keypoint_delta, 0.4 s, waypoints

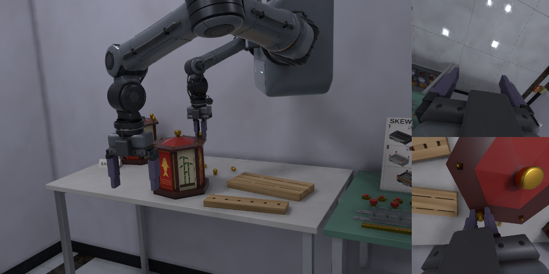R -43 405 1790, 0 100 0, -94 0 33, 20. L -187 331 981, 0 100 0, -95 0 32, 94. Base. Camera 628, -1 23 97, 100 5 0

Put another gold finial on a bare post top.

R500498500511499496489499504 L500500500 B500500500
